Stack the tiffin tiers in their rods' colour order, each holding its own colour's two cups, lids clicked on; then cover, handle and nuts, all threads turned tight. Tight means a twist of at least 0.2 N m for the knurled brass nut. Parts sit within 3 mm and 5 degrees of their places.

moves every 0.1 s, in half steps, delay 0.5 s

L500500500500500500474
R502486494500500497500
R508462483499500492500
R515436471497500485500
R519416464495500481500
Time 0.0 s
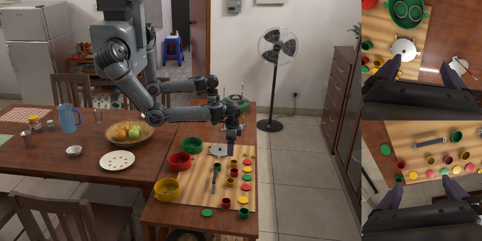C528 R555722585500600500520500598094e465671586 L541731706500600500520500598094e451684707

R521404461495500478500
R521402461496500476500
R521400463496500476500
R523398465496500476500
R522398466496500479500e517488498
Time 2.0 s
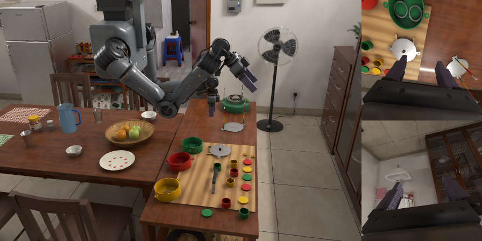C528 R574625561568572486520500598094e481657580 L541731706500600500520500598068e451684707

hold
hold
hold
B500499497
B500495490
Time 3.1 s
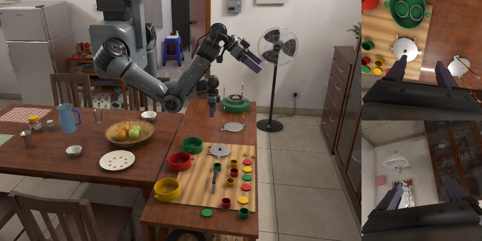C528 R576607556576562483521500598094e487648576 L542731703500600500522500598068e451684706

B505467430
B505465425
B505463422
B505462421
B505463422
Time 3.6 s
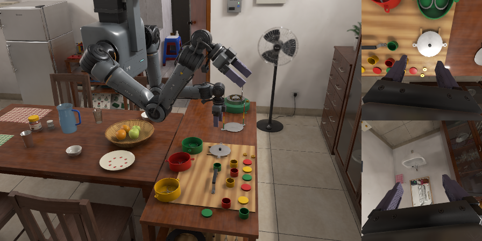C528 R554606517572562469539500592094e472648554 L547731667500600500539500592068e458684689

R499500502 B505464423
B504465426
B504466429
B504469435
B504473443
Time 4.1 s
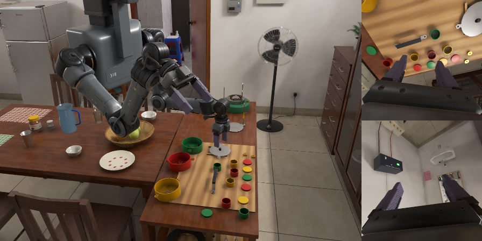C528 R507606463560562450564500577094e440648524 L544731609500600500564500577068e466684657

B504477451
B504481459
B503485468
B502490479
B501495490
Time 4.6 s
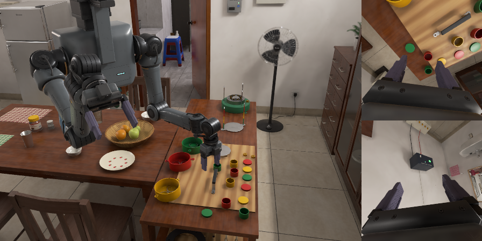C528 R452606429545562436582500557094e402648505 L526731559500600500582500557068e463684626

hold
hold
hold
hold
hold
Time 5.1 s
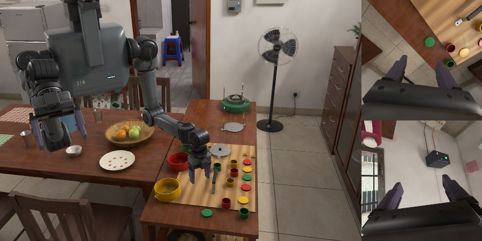C528 R423606418536562431589500547094e381648499 L514731538500600500589500546068e459684610

L501500498
L505500494498502496500
L514498483496502492500
L521496473494504488500
L531492461490508484500
L535490449485510480500
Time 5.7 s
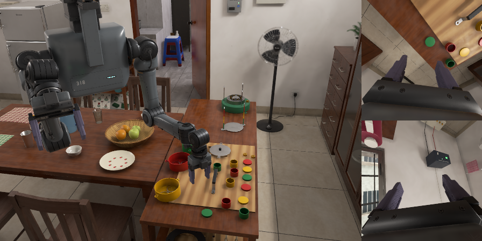C528 R424606418536562431589500546094e381648499 L514731538500600500589500546068e459684609

L537488437481512475500
L537482427479514475500e538494500
L534478418474518475500
L528476410470522476500e546490500
L516474406468524480500e548488500
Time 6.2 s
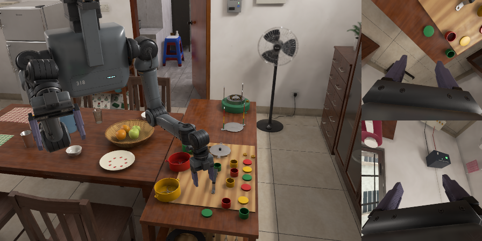C528 R424606418536562430589500546094e381648499 L520730531510599493590493542068e462684609

L504472404465528483500e554486499
L490474406464532487500e557482502
L474478413465534496500e560478501
L460484428468538502500e562474503
L448492446471540510500e565470505
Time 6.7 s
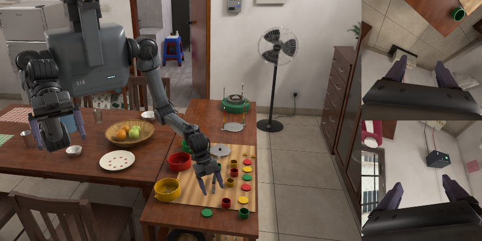C528 R424606418536562430589500546094e381648499 L528725509529590468593481530068e473682608

L439502467478542518500e566464506
L436510490488548519500e573456501
L453516511503554502500e580444492
L486522527515556481500e582434483
L518526542522554469500e577430479
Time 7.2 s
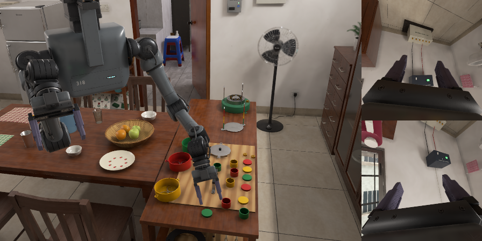C528 R424606418536562430589500546094e381648499 L522719486518573434598481506068e489676608

L543530562525550469500e570428486
L565532579528544471500e563426494
L582528593529536472500e557426499
L595522603530530475500e551428507
L600514612532524479500e544430512
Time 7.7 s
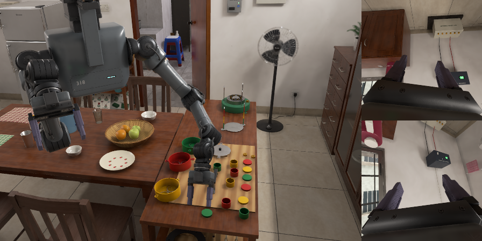C528 R424606418536562430589500546094e381648499 L512723487487575435590481461068e509663607

L602506616531518484500e536436516
L599500616528514487500e529440518
L594494617527510488500e524446521
L583488614525508491500e520452523
L572486605522504495500e515458522
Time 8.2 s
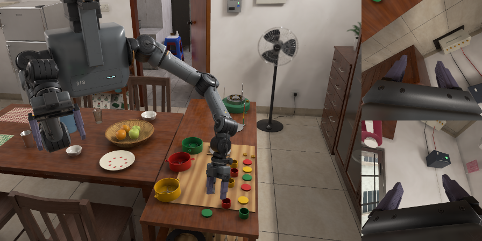C528 R424606418536562430589500546094e381648499 L533731511490592462564476427068e526643606

L562486595519502495500e512464520
L551486584515500497500e509474517
L538488571514500498500e505478517
L528490555511500499500e504482511
L520492536507500498500e504488508
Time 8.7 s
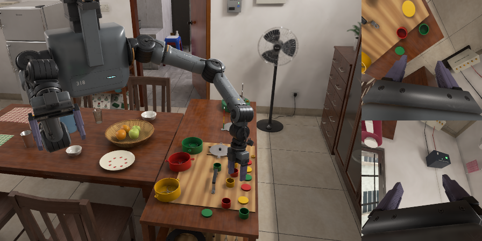C528 R424606418536562431589500546094e381648499 L558729543497599486553490416068e534628612

L511496521
hold
L500500500502500501500
hold
hold
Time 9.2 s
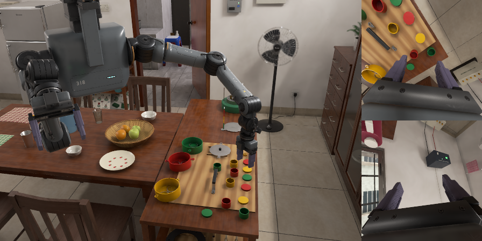C528 R424606418536562430589500546094e381648499 L570726562500600499553499415068e536620617

L499502502
R500508500e500508500 L500508500e500506503
R500522500e500522500 L500522500e500520503
R500536500e500536500 L499536502e500536503
R500546500e499544502 L499546502e500544500
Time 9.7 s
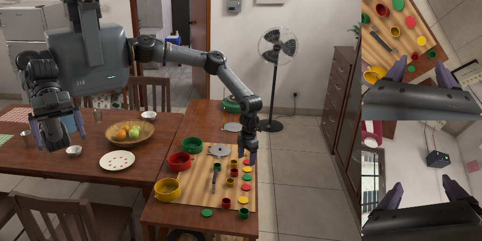C528 R424606418536562430589500546094e381648499 L571725564500600500553500415068e536619617

R500554500e496550505 L500554500e498548496
R500550500e498548503 L500550500e500546497
R500544500e499544502 L498544499e500542500
R500540500e500540500 L501540498e500540503
R500542500e500540500 L501540498e500540500
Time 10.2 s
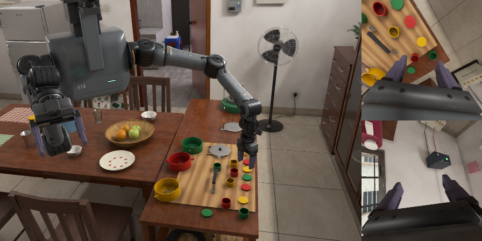C528 R424612418536562430589500546094e381653499 L571731564500600500553500415068e536624618

R500542500e500542500 L500540500e500540500
R500540500e500540500 L500540500e500540503
R500538500e501538498 L502540501e500540503
R500534500e502536497 L500534500e501538506
R500524500e504528495 L500522500e502530507
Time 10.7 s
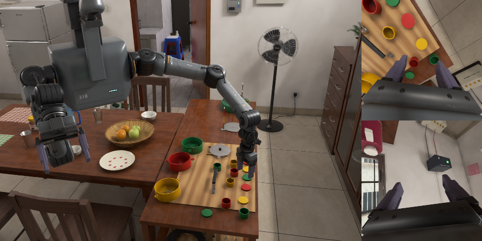C528 R424625418536562430589500546094e380665499 L571744564500600500553500415068e536636617

hold
hold
hold
hold
hold
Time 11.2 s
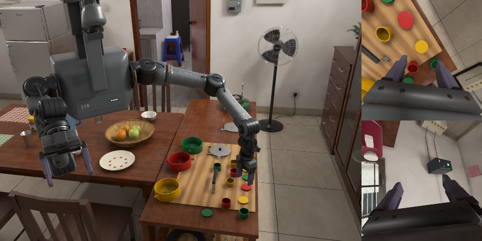C528 R424636418536562431589500546094e380677499 L571755564500600500553500415068e536647617

L500520500
L500538500
L497552500
L500558500
L500562500
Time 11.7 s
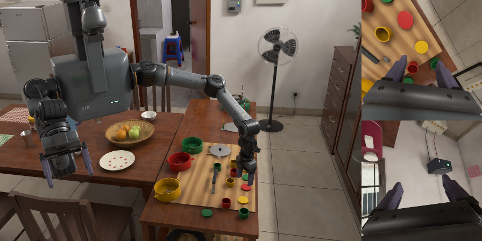C528 R424636418536562431589500546094e381678499 L571755564500600500553500415068e536649618

L501558498
L500548500
L500536500
L500520500
hold
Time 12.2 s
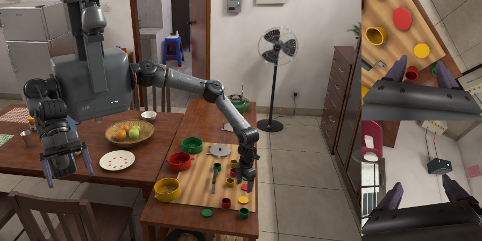C528 R424636418536562430589500546094e381678499 L571767564500600500553501415068e535654613

hold
hold
hold
L499522502
L500542503
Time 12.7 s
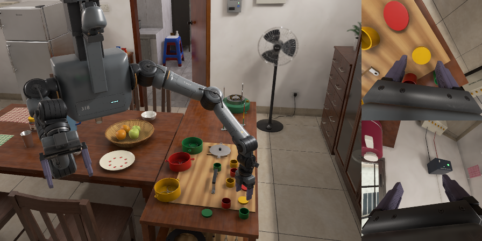C528 R424636418536562430589500546094e381678499 L571777564500600500553500415068e532661607

L499546502
L500536500498500499460
L502524501498500499460
L500512503500500500460
L500504497
hold
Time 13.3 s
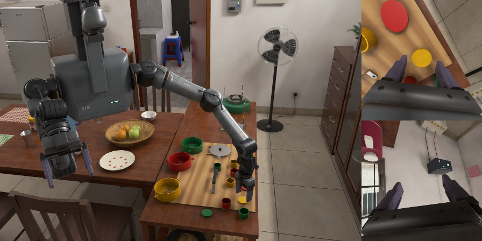C528 R424636418536562430589500546094e381678499 L571781564500600500553500415068e530664605

L500500500
hold
L500500500500500500460
L500500500500500500490
L500500500500500500490
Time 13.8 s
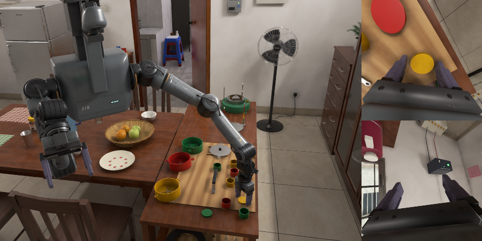C528 R424636418536562430589500546094e381678499 L571787565500600500553500415068e528669601

L500500500500500500490
hold
L500496500
L500476500
L499458504
L493456525500496500500
L480464551500494500500
L468466576500492500500
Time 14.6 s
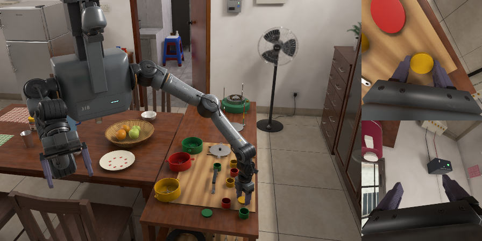C528 R424636418536562430589500546094e381678499 L571787565500600500553500415052e528669601

L464464591499490502500
L461464594499488502500
L462466590500488503500
L468480569500492503500
L480494545500494500500
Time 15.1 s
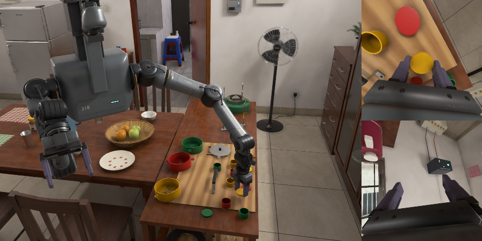C528 R424636418536562431589500546094e381678499 L568777572501600500555500417052e533661614

L490510523
L497520510
L499516502
hold
hold
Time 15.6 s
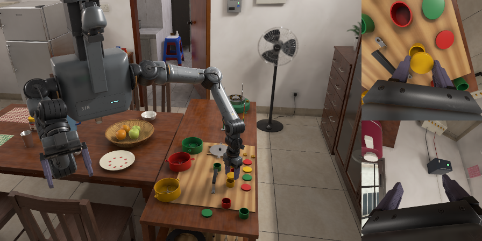C528 R424636418536562431589500546094e381678499 L559770595500600500563500422052e534646638

L500500500
L500502500
L500516500
L499530502
L499532502
L500526500e501512486
L502520501
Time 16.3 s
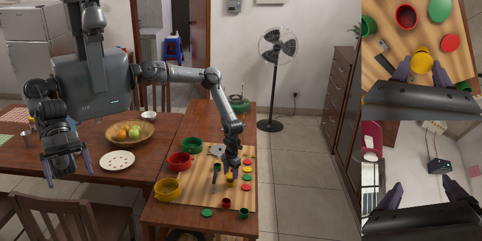C528 R424636418536562430589500546094e381678499 L558772597500600500564500423052e533647640

L501518498
L497524500
L496522499
L497518498
hold
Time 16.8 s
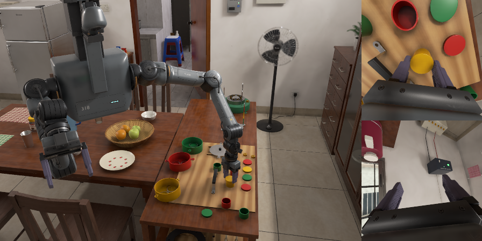C528 R424636418536562430589500546094e381678498 L558779597500600500564500423052e533651637

hold
L496490499
L494462498
L490426497
L477408494
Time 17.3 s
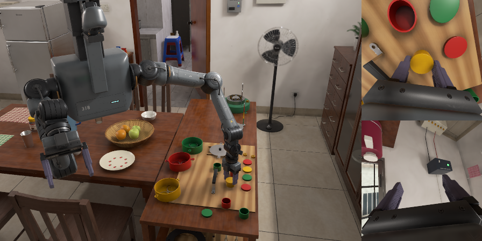C528 R424636418536562431589500546094e381678499 L558781597500600500564500423052e533652635

L445426489
L415456482500500500500
L398478478500500497500
L393490477
L393496477500498497500
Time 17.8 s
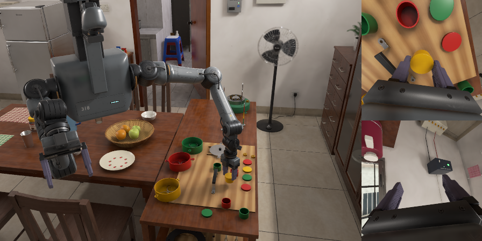C528 R424636418536562430589500546094e381678498 L556770596501600500564499423052e533646639

L393496477
L393496477498500499500
L393496477500500497500
L393496477500500497500e505538461
L393496477500500497500
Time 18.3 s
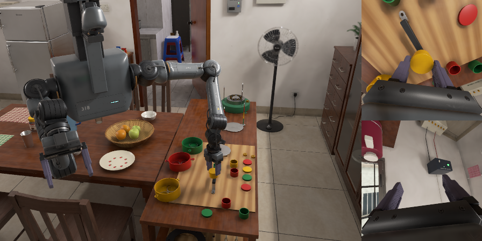C528 R424636418536562431589500546094e381678498 L532761591503600500564498423052e533639645

L395494475500498497500
L393496477500498497500
L396496477
L398498478500500497500
L406502480e469574397
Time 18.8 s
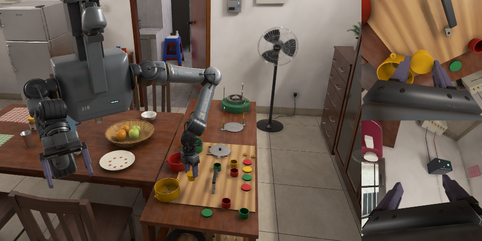C528 R424636418536562430589500546094e381678498 L502760585506600499564496424052e533647639

L424510483500498497500e471552398
L460524489e480524431
L487534494e492506468
L497524500e500498490
hold
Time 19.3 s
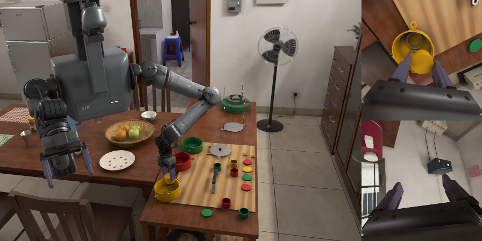C528 R424636418536562430589500546094e381678498 L474759579508600498565493424052e530666620

L500500500
hold
L500502500
L500518500
L502538501
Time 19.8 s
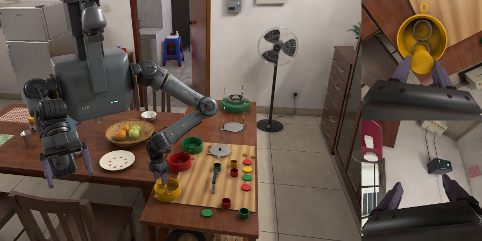C528 R424636418536562430589500546094e381678499 L466764577510600498565492425052e526673604

L504550501
L507554501
L506544499
L503532500
L503524500
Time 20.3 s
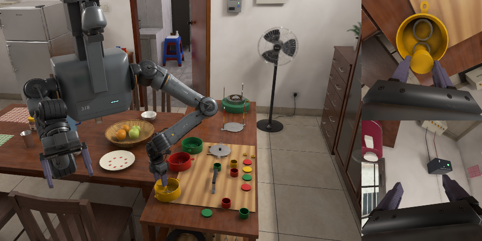C528 R424636418536562430589500546094e381678499 L466767577509600498565493425052e526673605

L500518500
L500510500
hold
hold
L500500500
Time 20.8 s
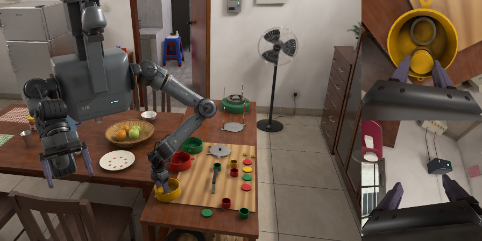C528 R424636418536562430589500546094e381678499 L467779577509600498566493425052e524676608

hold
hold
hold
L500500500500500500512
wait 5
L500490500
L497468500
L497448500500500500504
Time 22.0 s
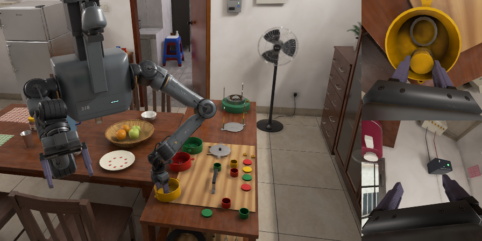C528 R424636418536562430589500546094e381678499 L467781577509600498565492425052e524676608

L502438497
L517446488
L543472475502500501500
L568494462502502504500
L584506454
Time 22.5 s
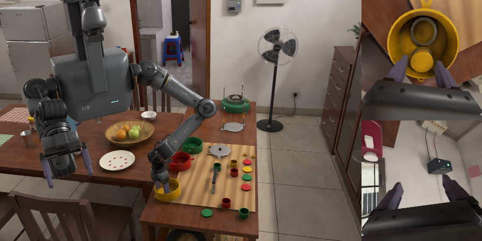C528 R424636418536562430589500546094e381678499 L467777577509600498565493425064e525676608

L591510449499500504500e517462514
L591510447501500506500
L593510446501502506500
L592510448
L591510449500502503500
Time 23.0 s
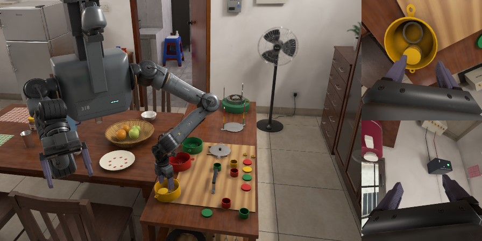C528 R424636418536562430589500546094e381678499 L475767572508600499565494424068e529669610

L592510448502502504500
L588512450
L575518457500500503500
L555526469500500503500
L529534482e493510477
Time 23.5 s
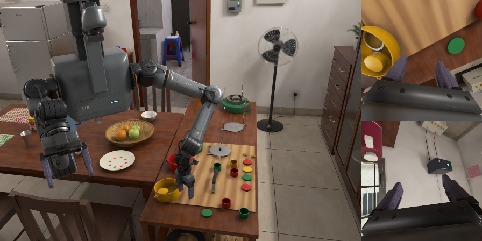C528 R424636418536562430589500546094e381678499 L500770558504600499565497424068e532661612

L511532493e492512484
L503518500e497506495
hold
hold
L499500502
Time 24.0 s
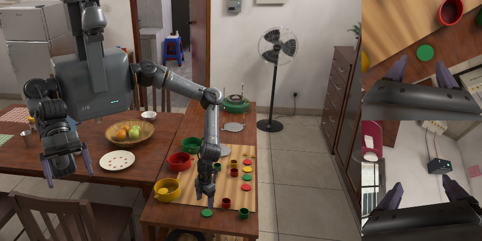C528 R424636418536562430589500546094e381678499 L522774545500600501564500423068e531662605

hold
hold
hold
L499500502
hold
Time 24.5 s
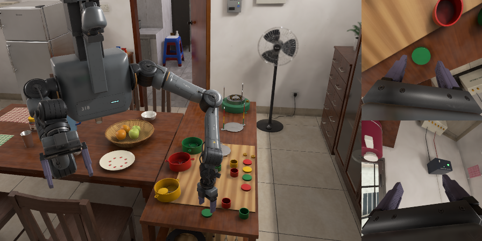C528 R424636418536562430589500546094e381678499 L523779545500600500564500423068e531663602

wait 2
L500522500
L500542503
L499544502
L500536500499500502460
L501524498497500500460
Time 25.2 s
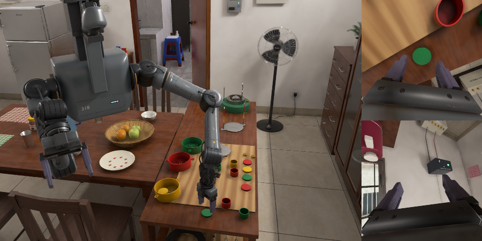C528 R424636418536562430589500546094e381678499 L523779545500600500564500423068e531663603

L502512501498500499460
hold
hold
L500500500500500500460
L500500500500500500490
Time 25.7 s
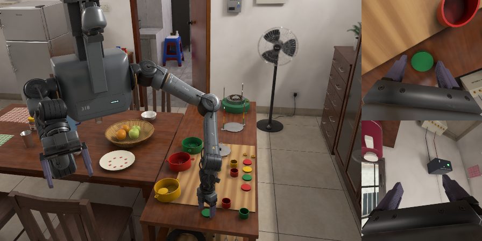C528 R424636418536562430589500546094e381678499 L523788545500600500564500423068e528668600

L500500500500500500490
L500500500500500500490
hold
hold
hold
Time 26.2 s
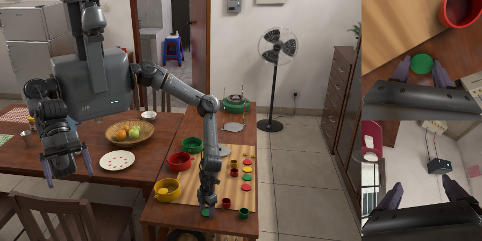C528 R424636418536562430589500546094e381678499 L523789545500600500564500423052e528669600

hold
hold
hold
L501500498
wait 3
L503476500
L508454499
L534452496
L559460493
L581468490
L596472489
L601474488
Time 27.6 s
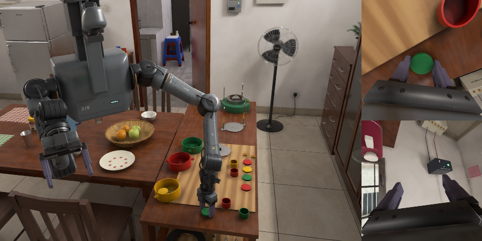C528 R424636418536562430589500546094e381678499 L523786545500600499564499423052e528668601

L600474487e500482464
L597476487
L593478489501500498500
L569490493
L542504495
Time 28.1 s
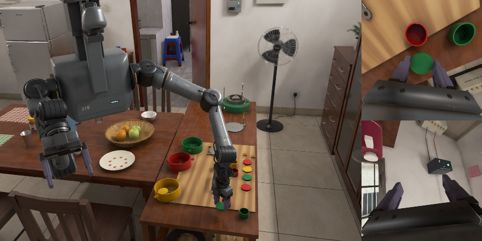C528 R424636418536562430589500546094e381678499 L543776543500600500564500423052e531662601

L520516498
L507520501
hold
L500504500
hold
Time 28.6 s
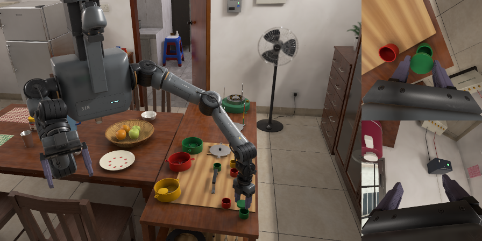C528 R424636418536562430589500546094e381678499 L566771540500600500564500423052e529660589

hold
L499518502
L500532503
L499534502
L502526501
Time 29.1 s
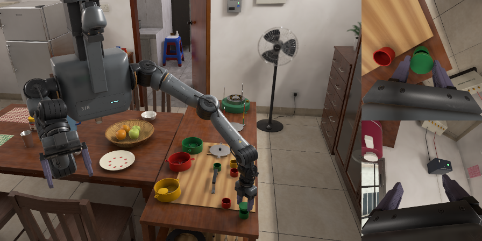C528 R424636418536562430589500546094e381678499 L568774540500600500564500423052e526662585

L502522501
L502518501
L496522505
L497520500
hold
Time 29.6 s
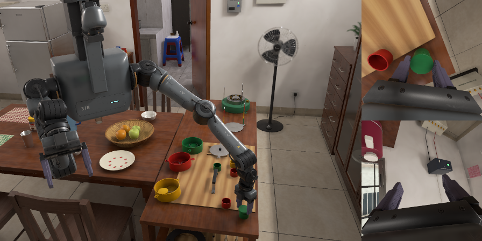C528 R424636418536562430589500546094e381678499 L568780540500600500564500423052e521667580

L493518502
hold
hold
L493504502e502500504
L494492501e509492505
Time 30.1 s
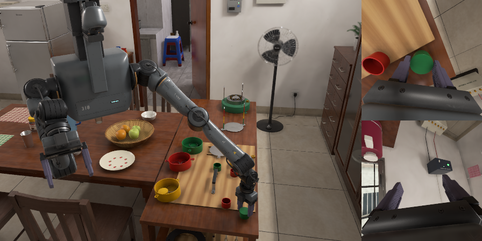C528 R424636418536562430589500546094e381678499 L569783540500600500564500423052e514672573

L493482505e527486524
L498464506e554476563
L501440508e570470596
L505428509e559468590
L496432515499498502500
L482438539499496502500
